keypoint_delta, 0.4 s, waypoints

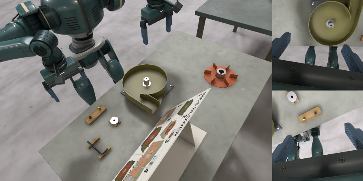R -294 494 438, 0 100 0, -80 0 -60, 110. L 42 425 645, 0 100 0, -80 0 -60, 110. Base. Camera 728, -8 76 64, 99 10 0

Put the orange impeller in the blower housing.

R499500501500499499500499499 L499499501500501499500501499 B545508487
